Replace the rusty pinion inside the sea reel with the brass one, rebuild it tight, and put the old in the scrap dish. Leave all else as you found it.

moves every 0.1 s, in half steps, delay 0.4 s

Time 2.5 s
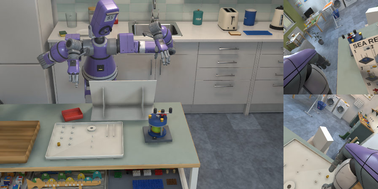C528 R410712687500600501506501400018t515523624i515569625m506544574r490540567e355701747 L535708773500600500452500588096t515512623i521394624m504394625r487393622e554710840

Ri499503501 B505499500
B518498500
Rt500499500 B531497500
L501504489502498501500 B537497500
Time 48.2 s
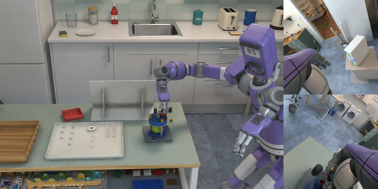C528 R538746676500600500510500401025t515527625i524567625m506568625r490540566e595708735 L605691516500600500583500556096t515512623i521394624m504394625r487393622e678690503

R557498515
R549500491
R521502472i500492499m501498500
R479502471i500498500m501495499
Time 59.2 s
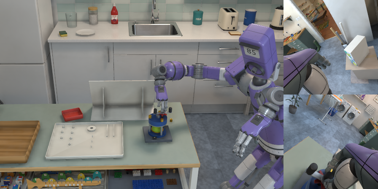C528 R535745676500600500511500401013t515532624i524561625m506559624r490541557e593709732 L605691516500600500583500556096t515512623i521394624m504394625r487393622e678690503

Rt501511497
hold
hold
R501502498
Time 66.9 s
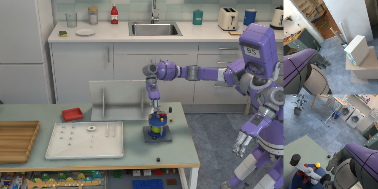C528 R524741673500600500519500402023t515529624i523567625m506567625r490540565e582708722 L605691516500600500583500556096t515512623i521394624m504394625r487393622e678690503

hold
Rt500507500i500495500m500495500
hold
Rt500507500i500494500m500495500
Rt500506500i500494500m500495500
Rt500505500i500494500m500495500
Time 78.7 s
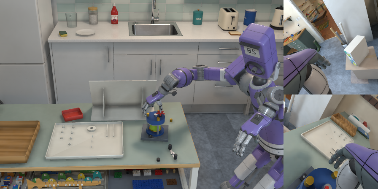C528 R521751674500600501402500482078t494497620i524590625m505589625r490541566e595712733 L605691517500600500583500556096t515512623i521394624m504394625r487393622e677690503

R527504500t535511501
R516502521t506500500
R510500534t489491501
R497500537t485490501
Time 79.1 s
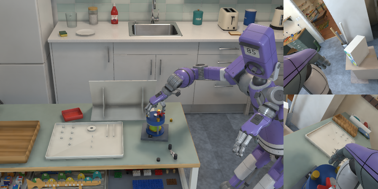C528 R527751670501600501402501481071t510505623i524590625m506590626r490541566e596711734 L605691516500600500583500556096t515512623i521394624m504394625r487393622e678690503

R487498531t488493501
R475498523t491497500
R467500517t494501500
R466500505t498500500
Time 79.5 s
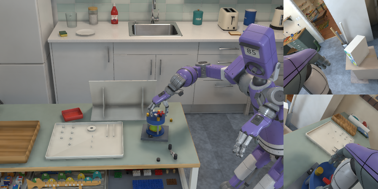C528 R530751674500600500401500483067t524508624i524590625m506590626r490541566e600709738 L605691516500600500583500556096t515512623i521394624m504394625r487393622e678690503

R467500495t499502500
R470500480t500505501m500502500
R476500472t503507501
R485498463t507509501m500501500
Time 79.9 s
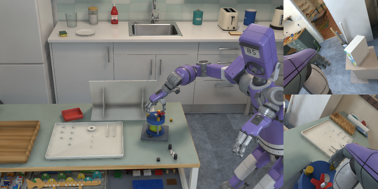C528 R525751679500600500401500483075t515500624i524590625m506589625r490541566e601707739 L605691516500600500583500556096t515512623i521394624m504394625r487393622e678690503

R495498457t513512502
R508496453t519513503
R521498454t526512503
R533504461t528508504
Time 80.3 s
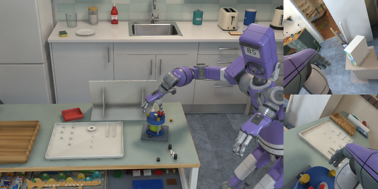C528 R520751677500600501402500483081t503495622i524590625m506591625r490541566e597711735 L605691516500600500583500556096t515512623i521394624m504394625r487393622e678690503

R542510479t528498502
R536502505t513494500
R529500517t498492500
R521500524t491493500
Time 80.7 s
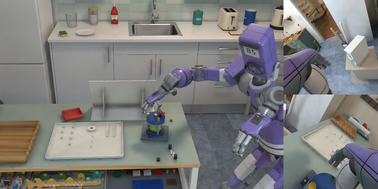C528 R521749671499600501402499481063t499513622i524590625m506591625r490541566e594712732 L605691516500600500583500556096t515512623i521394624m504394625r487393622e678690503

R514500530t490495500
R504500533
R492500534t497499500
R479500528
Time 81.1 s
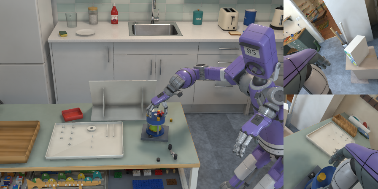C528 R529751670500600500401500483069t524507625i524590625m506591625r490541566e597712735 L605691516500600500583500556096t515512623i521394624m504394625r487393622e678690503

R470498519e495494497
R467500508
R465500498
R469500487
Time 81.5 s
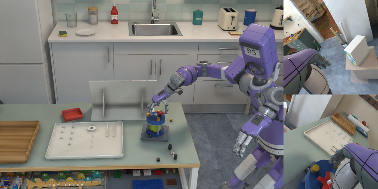C528 R529751677500600500401500483075t516501624i524590625m506591625r490541566e601708739 L605691516500600500583500556096t515512623i521394624m504394625r487393622e678690503

R474498476t501506501
R481498466t505509501
R489498459t510512502
R503498454t516514502
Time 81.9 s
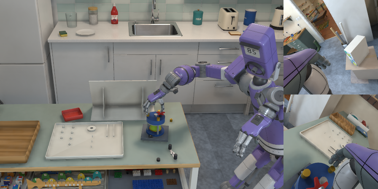C528 R523751678500600500401500483078t514498624i524590625m506591625r490541566e599708737 L605691516500600500583500556096t515512623i521394624m504394625r487393622e678690503

R514498454t524514503
R528500458t528513504
R536508469t529506503
R530512481t529495502
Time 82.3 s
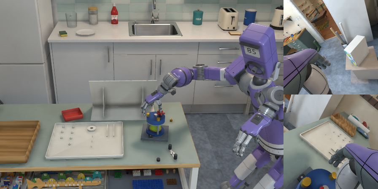C528 R520751675500600501402500482079t496497621i524590625m506591625r490541566e595711734 L605691516500600500583500556096t515512623i521394624m504394625r487393622e677690503

Rt511493500
Rt495491500
Rt488492500
R502500501t488495500
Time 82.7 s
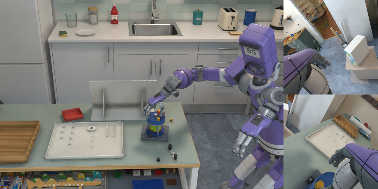C528 R524750668500600500402500481062t518514624i524590625m506591625r490541566e594713732 L605691516500600500583500556096t515512623i521394624m504394625r487393622e678690503

R513498506
R525500513
R525500522
R520500528
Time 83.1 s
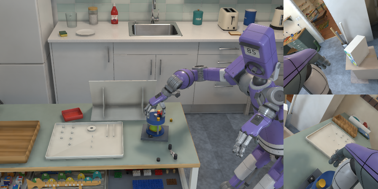C528 R525751668500600500401500483072t519504624i524590625m506591625r490541566e594713732 L605691516500600500583500556096t515512623i521394624m504394625r487393622e678690503

R508498533
R496500534
R485500530
R475500523
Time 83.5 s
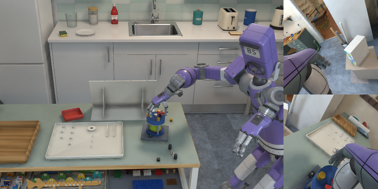C528 R529750671500600500401500483073t515503624i524590625m506591625r490541566e598711735 L605691516500600500583500556096t515512623i521394624m504394625r487393622e678690503

R469500513
R465500503
R467500490
R470498480t500505501
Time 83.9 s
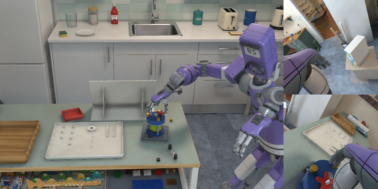C528 R528750677500600500401500483075t515501624i524590625m506591625r490541566e602707739 L605691516500600500583500556096t515512623i521394624m504394625r487393622e678690503

R477498470t503508501
R486498462t508511501e473510478
R497498456t513514502
R508498453t520515503
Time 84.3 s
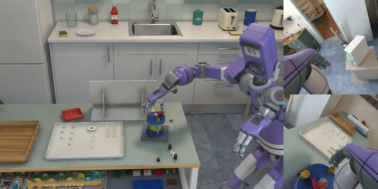C528 R522751678500600500401500483080t510496623i524590625m506591625r490541566e599709737 L605691516500600500583500556096t515512623i521394624m504394625r487393622e678690503

R522500457t526511503
R534508468t527504503
R539506488t521497500
R537500507t506494500
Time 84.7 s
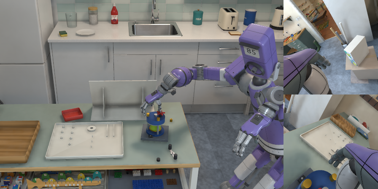C528 R520750673500600501402500482073t496503621i524590625m506591625r490541566e595711733 L605691516500600500583500556096t515512623i521394624m504394625r487393622e678690503

R529500517t494492500
R521500521t489493500
R513502513
R508502502t495498500
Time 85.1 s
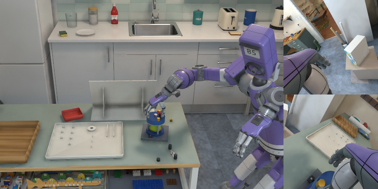C528 R526750668500600500402500483065t526511624i524590625m506591625r490541566e594712733 L605691516500600500583500556096t515512623i521394624m504394625r487393622e678690503

R508502493
R513500491
R520500496
R523500507
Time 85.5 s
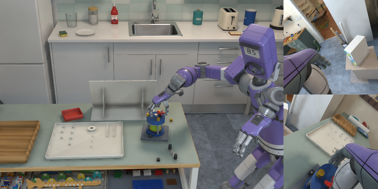C528 R530750672500600500401500483072t517504624i524590625m506591625r490541566e599709737 L605691516500600500583500556096t515512623i521394624m504394625r487393622e678690503

R523500521
R520500532
R508500524
hold
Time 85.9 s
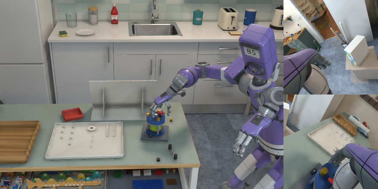C528 R533750670500600500401500483073t515503624i524590625m506591625r490541566e599709737 L605691516500600500583500556096t515512623i521394624m504394625r487393622e678690503

Rm500499500
hold
hold
R500482500500498500500
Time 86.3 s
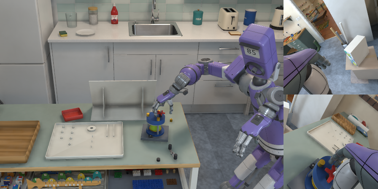C528 R536750675500600500401500483073t515503624i524590625m506591625r490541566e604705741 L605691516500600500583500556096t515512623i521394624m504394625r487393622e678690503

R497464501500490500500
R494458504500464500500
R490466506501440498500
R487472507500428500500
R487478507499428502500
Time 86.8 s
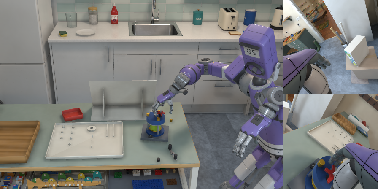C528 R536749675500600500402500483073t515503624i524590625m506591625r490541566e604705741 L605691516500600500583500556096t515512623i521394624m504394625r487393622e678690503

R491486504499444502500
R492490503500458500500
R497496501500476500500
hold
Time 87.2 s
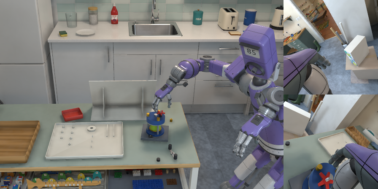C528 R534742676500600500414501449073t515503624i524590625m506591625r490541566e606701743 L605691516500600500583500556096t515512623i521394624m504394625r487393622e678690503

hold
R500500500
R499500497
R495502484
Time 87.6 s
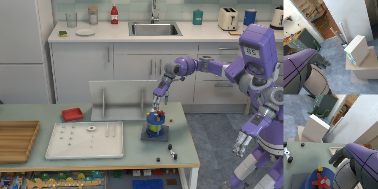C528 R533740677500600500434500425073t515503624i524590625m506591625r490541566e605701742 L605691516500600500583500556096t515512623i521394624m504394625r487393622e678690503

R491506464501500498500
R485514445
R483522436e457530465
R489534454
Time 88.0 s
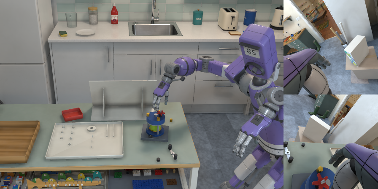C528 R533740676499600500434500425073t515503624i524590625m506591625r490541566e605701742 L605691516500600500583500556096t515512623i521394624m504394625r487393622e678690503

R496540480
R502540496
R500528500
R500514500
